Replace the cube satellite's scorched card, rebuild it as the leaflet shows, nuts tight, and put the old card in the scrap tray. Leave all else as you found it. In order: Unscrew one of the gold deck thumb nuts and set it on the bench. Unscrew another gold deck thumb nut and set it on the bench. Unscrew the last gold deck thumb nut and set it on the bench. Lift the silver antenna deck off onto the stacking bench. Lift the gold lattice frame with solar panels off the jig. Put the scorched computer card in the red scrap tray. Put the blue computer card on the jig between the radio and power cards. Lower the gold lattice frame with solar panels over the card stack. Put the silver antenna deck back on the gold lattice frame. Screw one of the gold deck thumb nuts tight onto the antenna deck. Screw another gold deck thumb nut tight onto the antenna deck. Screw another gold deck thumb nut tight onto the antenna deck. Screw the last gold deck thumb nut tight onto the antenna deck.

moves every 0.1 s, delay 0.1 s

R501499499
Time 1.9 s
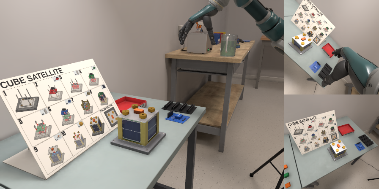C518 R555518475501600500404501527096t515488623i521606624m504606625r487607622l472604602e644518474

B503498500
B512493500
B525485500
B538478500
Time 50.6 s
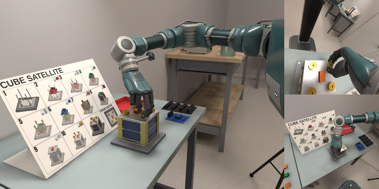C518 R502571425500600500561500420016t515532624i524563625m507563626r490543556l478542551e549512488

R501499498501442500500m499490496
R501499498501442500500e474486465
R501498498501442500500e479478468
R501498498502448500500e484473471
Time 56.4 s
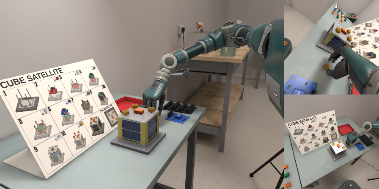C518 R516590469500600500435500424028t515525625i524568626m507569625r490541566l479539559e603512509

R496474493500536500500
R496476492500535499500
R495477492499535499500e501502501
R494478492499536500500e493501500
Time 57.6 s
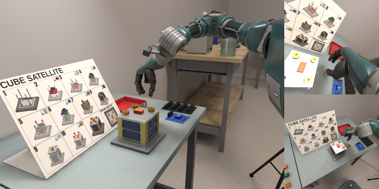C518 R504562457499600499436500577028t515525625i524568626m507569625r490541566l479539559e572500501

R480501474500548498500e441471447
R485510481501538499500e458473454
R492517490501523500500e476487471
R498516497500511500500e489499488
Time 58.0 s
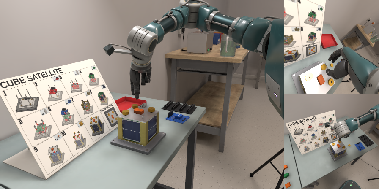C518 R495562447500600500496500600028t515525625i524568626m507569625r490541566l479539559e548490482

R501510500
hold
R501500498500500500500
hold
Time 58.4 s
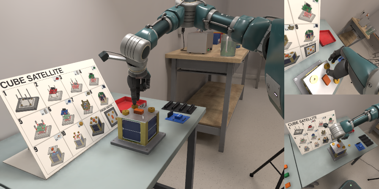C518 R495566447500600500506500600028t515525625i524568626m507569625r490541566l479539559e545490479

hold
hold
R501505499
R501511498
R500514498
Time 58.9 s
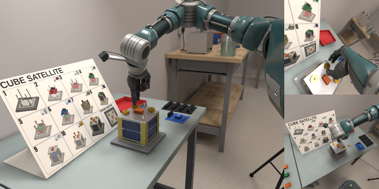C518 R495567447500600500506500600028t515525625i524568626m507569625r490541566l479539559e545490479

R500511498
R501506499
hold
R501500499
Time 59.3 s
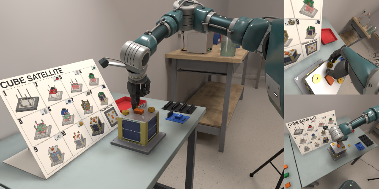C518 R494572446500600500506500600028t515525625i524568626m507569625r490541566l479539559e543493479

Rt500504500i500496500m500498501
Rt500506500i500493500m500496501
Rt500506500i500493500m500495500
Rt500505500i500497500m500494500
